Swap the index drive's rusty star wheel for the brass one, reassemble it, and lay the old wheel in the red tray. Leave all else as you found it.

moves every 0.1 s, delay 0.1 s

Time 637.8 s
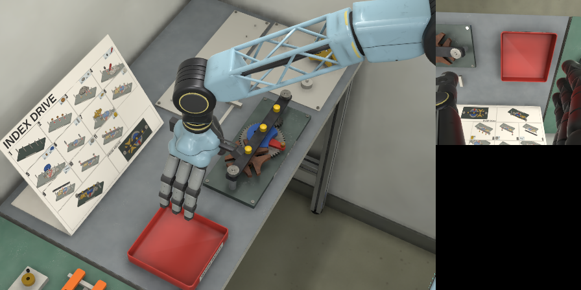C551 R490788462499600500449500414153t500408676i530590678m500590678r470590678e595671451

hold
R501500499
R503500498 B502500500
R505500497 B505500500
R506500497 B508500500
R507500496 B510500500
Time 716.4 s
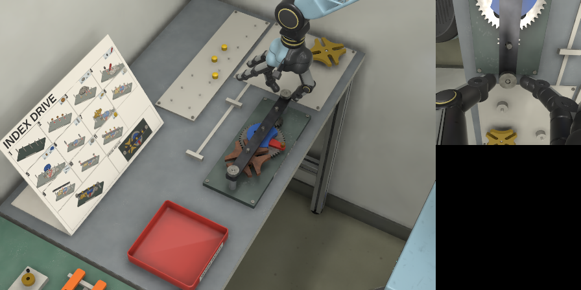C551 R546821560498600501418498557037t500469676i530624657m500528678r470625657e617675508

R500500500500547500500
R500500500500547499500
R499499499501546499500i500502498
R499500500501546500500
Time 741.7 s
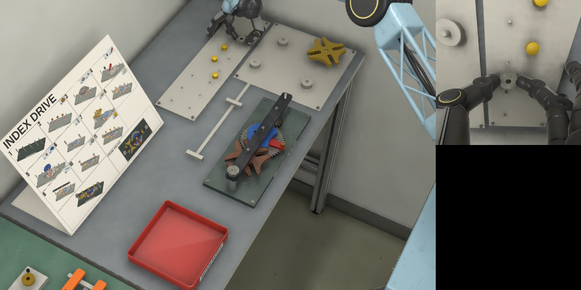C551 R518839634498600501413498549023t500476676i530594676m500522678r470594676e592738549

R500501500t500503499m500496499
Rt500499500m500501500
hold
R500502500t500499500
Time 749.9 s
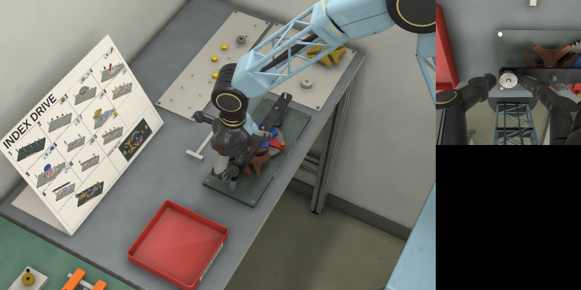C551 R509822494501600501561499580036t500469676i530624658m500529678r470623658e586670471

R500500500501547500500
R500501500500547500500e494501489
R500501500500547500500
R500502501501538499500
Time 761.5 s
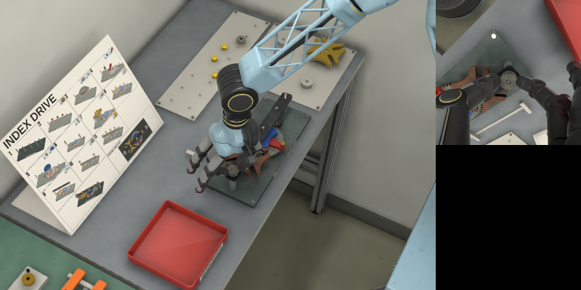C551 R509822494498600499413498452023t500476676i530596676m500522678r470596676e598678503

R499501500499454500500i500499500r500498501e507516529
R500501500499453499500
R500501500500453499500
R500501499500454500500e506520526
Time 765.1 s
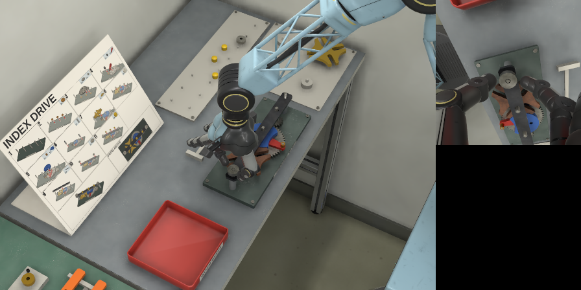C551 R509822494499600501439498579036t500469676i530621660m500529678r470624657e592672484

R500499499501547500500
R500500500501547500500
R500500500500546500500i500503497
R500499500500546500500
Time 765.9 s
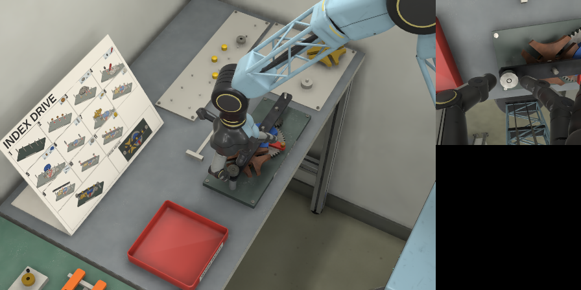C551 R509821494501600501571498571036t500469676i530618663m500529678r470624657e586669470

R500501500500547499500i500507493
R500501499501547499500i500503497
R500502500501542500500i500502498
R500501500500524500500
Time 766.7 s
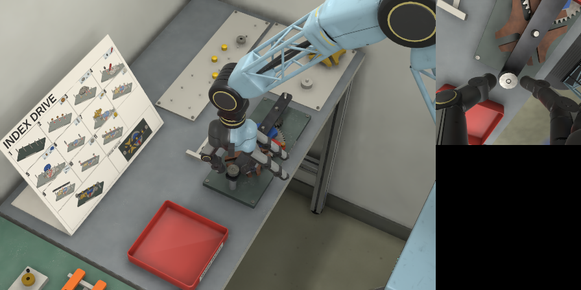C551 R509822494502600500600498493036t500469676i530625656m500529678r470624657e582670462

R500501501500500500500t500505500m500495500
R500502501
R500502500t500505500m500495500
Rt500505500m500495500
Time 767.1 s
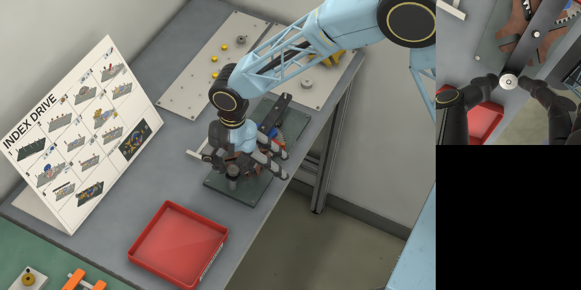C551 R509823494502600500600498493027t500474676i530625656m500524678r470624657e581670463

Rt500505500m500501500
R500500500500495500500t500501500m500498500
R500500500500477500500t500504498i500496503m500492497r500497502e505500509
R500500500500460500500t500507497i500493506m500486495r500493506
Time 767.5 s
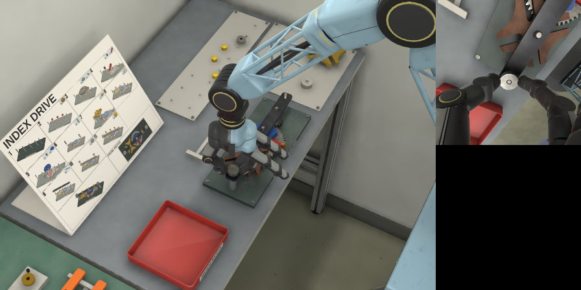C551 R509823494502600500600498501026t500476676i530625657m500524678r470624657e581670463

R500500501500453500500t500509497i500493506m500484495r500492506
R500499500499453500500i500492506m500485495r500492506
R500499500499453500500i500492506r500492506
R500499500500453500500i500492506r500492505e508500516
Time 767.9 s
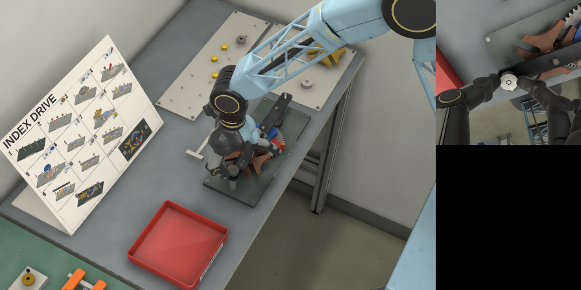C551 R509823494502600501576498565023t500476676i530616664m500522678r470615664e584670468

R500499500500454500500i500492505r500492505
R500500501499454500500i500492505r500492505
R500500500499454500500i500492505r500492505
R500500500499454500500t500509497i500492505r500492504
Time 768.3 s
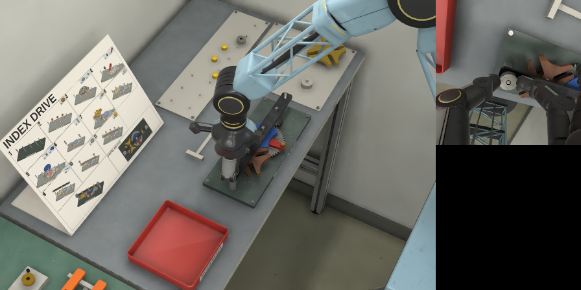C551 R509823494501600502514498599023t500476676i530606670m500522678r470606670e587670475

R500500500499453500500i500492504r500491504
R500500501499453500500i500495502r500493504e509503520
R500500500499454500500
R500500500499454500500i500497501
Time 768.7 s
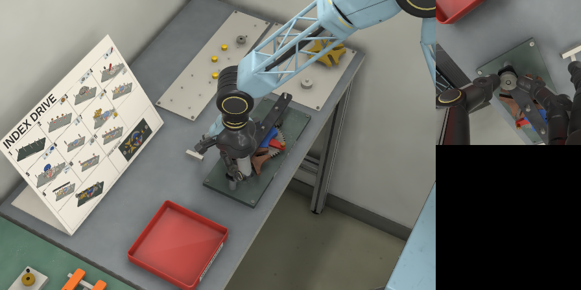C551 R509823494499600502445498584023t500476676i530598675m500522678r470596675e590671482

R500500500499454500500e509506522
R500500500499454500500
R500500500499453500500
R500500500500453500500e508509524
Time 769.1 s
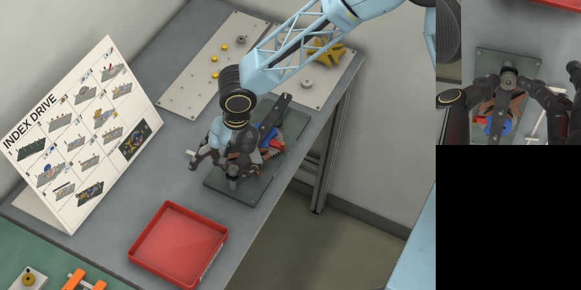C551 R509823494498600500402498519023t500476676i530595676m500522678r470595677e595674493

R500500500500454500500
R500500500499454500500
R499500500499453499500
R499500500499453500500e507515528
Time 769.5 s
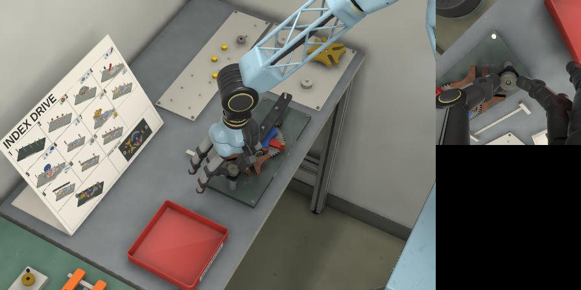C551 R509822494498600499409498458023t500476676i530595676m500522678r470595677e598677501

R500500500500454500500
R500500500500454500500e507518528
R500501500500453499500
R500500501499453500500
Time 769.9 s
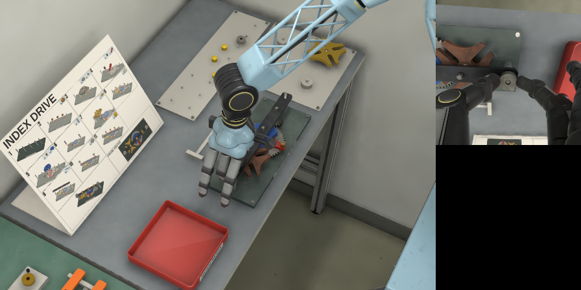C551 R509822494499600499459498409023t500475676i530595676m500521678r470595677e601684513

R500500500499454500500
R500500500500454500500e504522525
R500501500500454499500
R500500500500455499500
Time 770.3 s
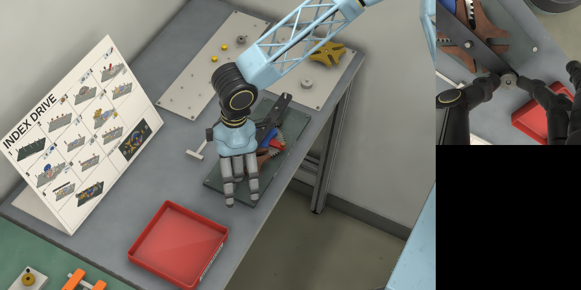C551 R509822494501600498537498407023t500476676i530595676m500522678r470595677e604696527

R500500500499457500500
R500501500499472500500e502516514
hold
R500500500
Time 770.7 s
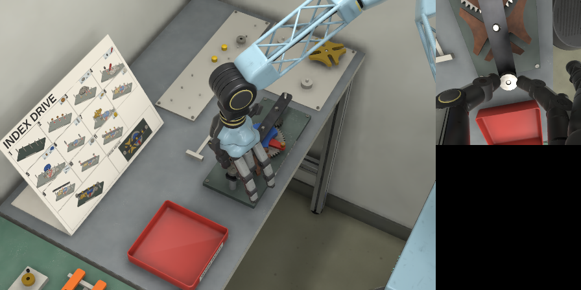C551 R509822494502600498572498431023t500476676i530595676m500522678r470595677e604702533

hold
Rt500507498m500489497
R500499500500502500500t500503499m500496499
R500498500500505500500t500499500m500501500
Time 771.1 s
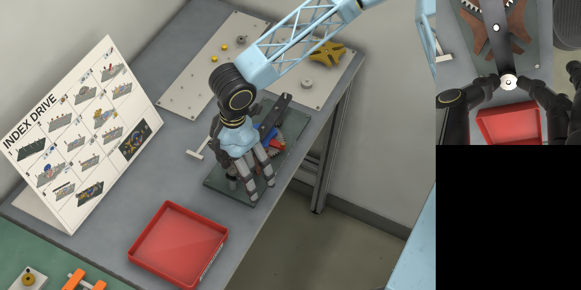C551 R509822494502600498572498430023t500476676i530595676m500522678r470595677e604702532

R500498500500511500500
R500498500501518500500t500499500
R500498500501530500500t500499500m500500499e499485487
R500498500500541500500t500497500m500502500
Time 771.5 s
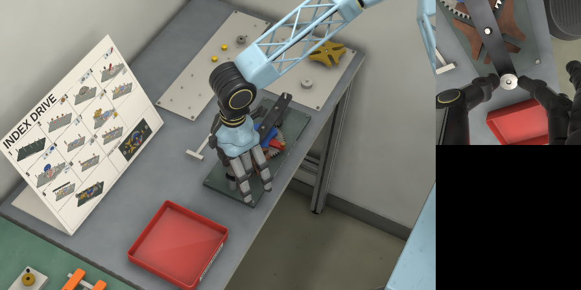C551 R509821494501600498548498412027t500474676i530595676m500524678r470595677e604697528

R500499500500546500500t500495500m500504500
R500499500501547500500t500495500m500504500
R500499500501547500500t500497500i500505497r500505497e497480476
R501499500500546501500t500499500i500516492m500501500r500517491
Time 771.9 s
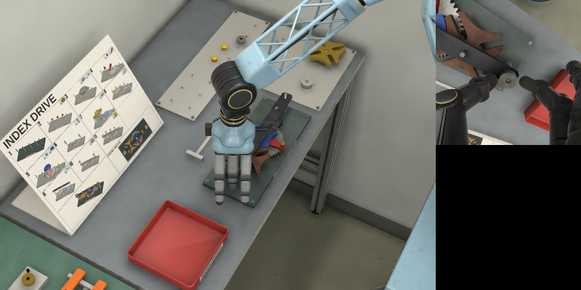C551 R509821494500600498487498401035t500470676i530595676m500528678r470595676e602689520

R501500500500546501500i500517491r500517490
R500499500501547500500i500516490r500516490
R500499499501547500500i500514490r500513490e493485475
R500500500500547500500i500512491r500512491
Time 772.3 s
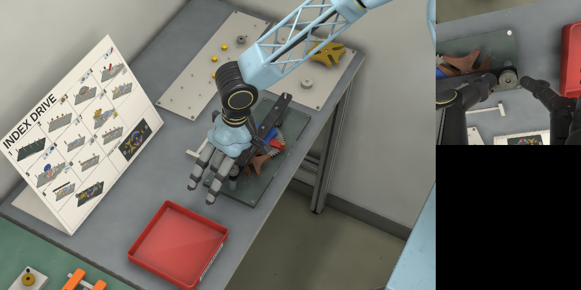C551 R509821494498600499420498441036t500469676i530616664m500529678r470616664e600680506

R501500501500547500500r500508493
R500499500500546500500i500503497
R501499499501546500500i500502498r500502498
R500500500501547500500i500503497
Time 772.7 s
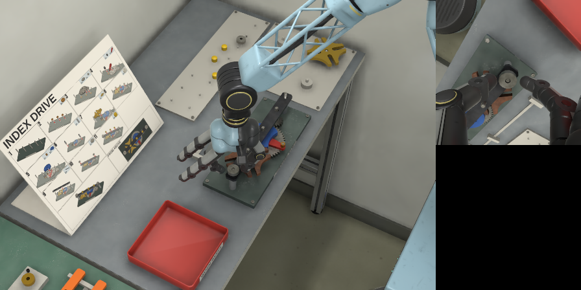C551 R509821494498600500400498508036t500469676i530622660m500529678r470624657e596675495

R500500499500547500500i500504496
R500499500500546501500e494494481
R500499501501546500500
R500500500501547500500i500504496
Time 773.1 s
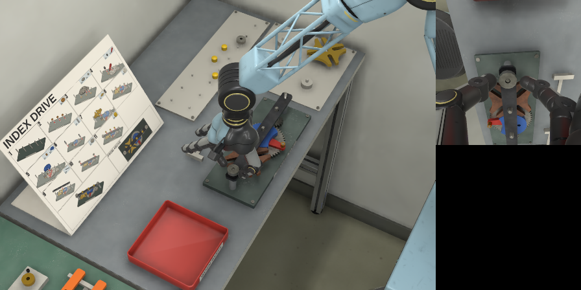C551 R509821494498600501424498565036t500469676i530622660m500529678r470624657e594672488

R499500499501547500500
R500499499501546500500e494497484
R500499500500546500500
R500500500500547500500
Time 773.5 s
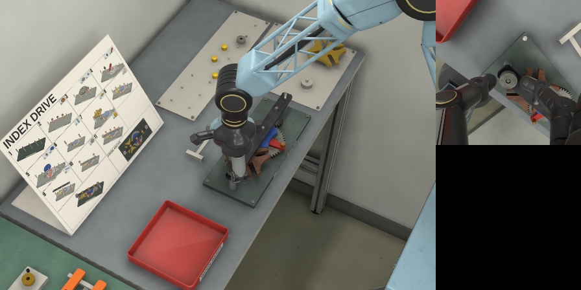C551 R509821494500600502486498599036t500469676i530622660m500529678r470624657e590670479

R500500500501547500500
R500500500501547500500
R500500500501546500500
R500500500501546500500e494499488
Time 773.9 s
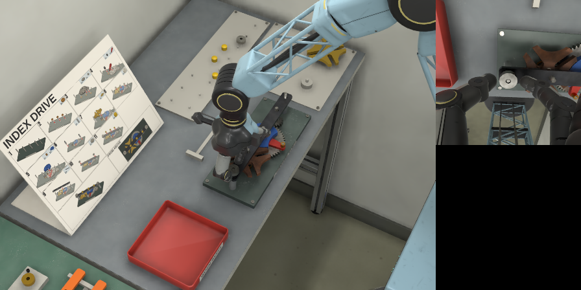C551 R509821494501600501556498583036t500469676i530622660m500529678r470624657e587670472

R500499500500547500500
R500500501500547500500
R500501500501546500500
R499502499501543500500
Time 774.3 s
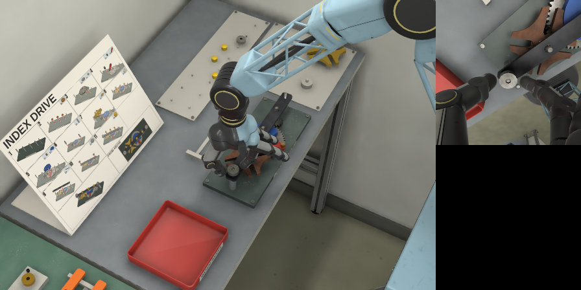C551 R509821494502600500597498526036t500469676i530622660m500529678r470624657e584669467

R500501500500527500500
hold
hold
hold
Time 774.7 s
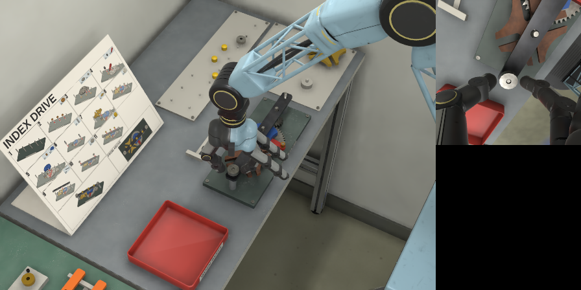C551 R509822494502600500600498493036t500469676i530622660m500529678r470624657e582670463

R500501500t500502500i500503497m500498500
R500502500t500505500m500495500
R500502500t500505500
Rt500505500m500495500
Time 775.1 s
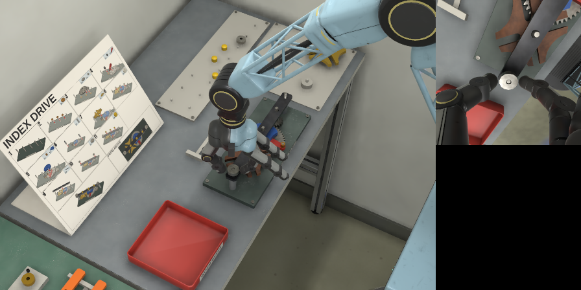C551 R509822494502600500600498494029t500473676i530621660m500525678r470624657e582670463

Rt500505500m500495500
R500500500500497500500t500505500m500499500
R500500500500480500500t500501499m500497499
R500500500500461500500t500504498i500501499m500491497r500496503e506500513
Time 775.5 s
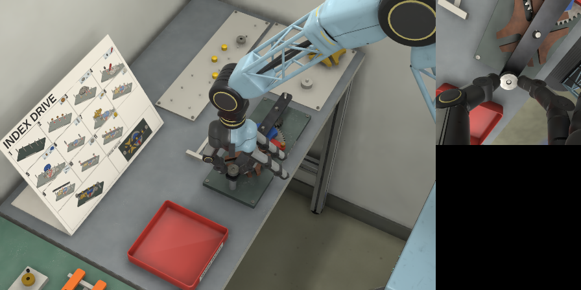C551 R509822494502600500600498507025t500476676i530621660m500524678r470624657e582670464

R501500500500453500500t500508497i500497502m500485495r500493506
R500500500500452500500t500509497i500494505m500484495r500492506
R500500500500453500500t500510497i500493505r500492506
R500500500499454500500i500495504r500492506
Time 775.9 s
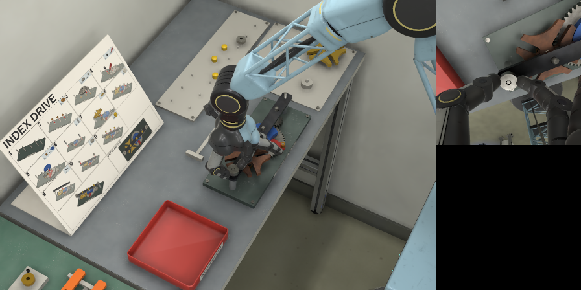C551 R509823494502600502576498564023t500476675i530614666m500522678r470617663e584670469

R500499500499454500500t500509497i500496503m500485495r500492505e508501517
R500500501499453500500i500494504r500492505
R500500501500453500500i500497502r500492505
R500500500500454500500r500492505
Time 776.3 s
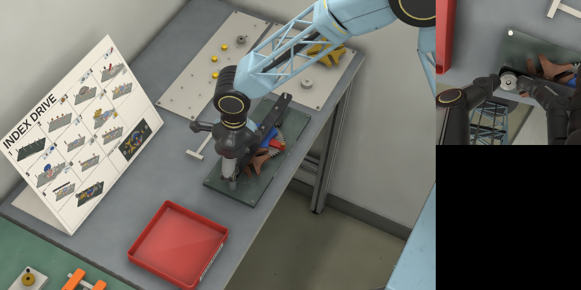C551 R509822494500600502506498600023t500476676i530607671m500522678r470607670e588670477

R500500500499454500500i500499501r500492504e508503519
R500500501499454500500r500492504
R500500501499454500500i500499500r500493504
R500500500499453500500
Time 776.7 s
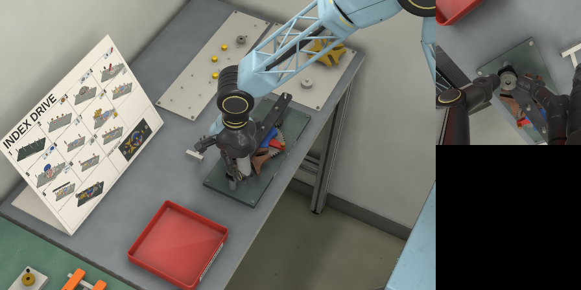C551 R509822494499600502440498580023t500476676i530606672m500522678r470597675e592672484

R500500500499453500500e509506523
R500500500500454500500
R500500500500454500500
R500500500499454500500e508510525
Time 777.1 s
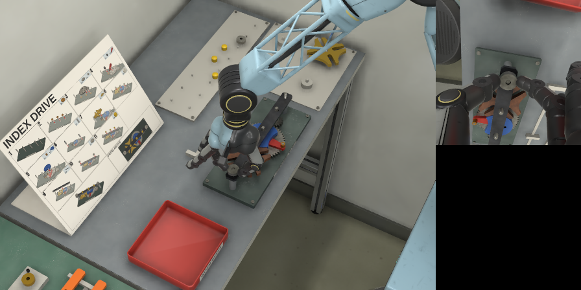C551 R509822494498600501404498529023t500476676i530601675m500522678r470595677e594673491

R500500501499453499500
R500500501499453499500
R500501500500454500500e508514527
R500500500500454500500
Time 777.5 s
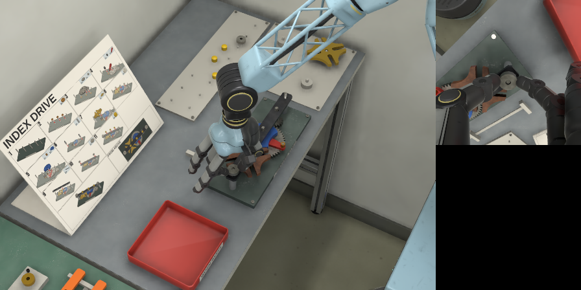C551 R509822494498600499413498452023t500476676i530601675m500522678r470595677e599679505

R500500500499453500500
R500501500499453499500
R500501500500454500500e505519528
R500501500500454500500
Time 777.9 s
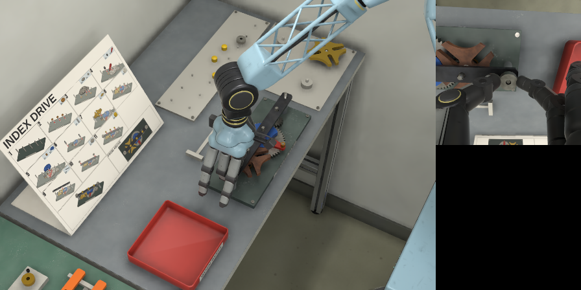C551 R509822494499600498458498409023t500476676i530601675m500522678r470595677e601684513

R500500500499453500500
R500501500500453499500
R500501500500454499500e503523523
R500501500500455500500
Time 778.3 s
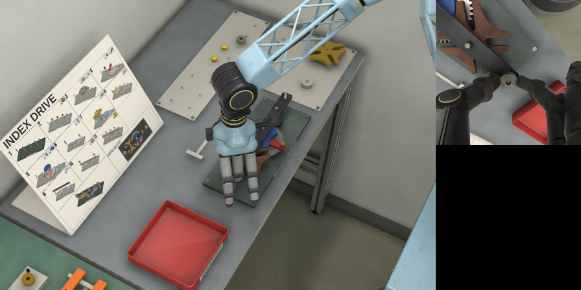C551 R509822494501600498536498407023t500476676i530601675m500522678r470595677e604696527

R500501500499457500500
R500500500500471500500
R500501500500489500500
R500500500500498500500
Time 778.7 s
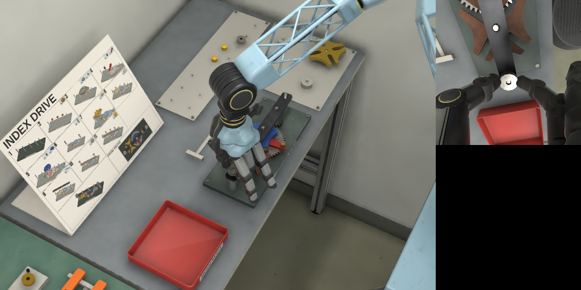C551 R509822494501600499572498430023t500476675i530601675m500522678r470595677e605701532

hold
hold
R500499500500503500500t500508498i500506497m500488496e500501501
R500499500500506500500t500503499i500503499m500495498
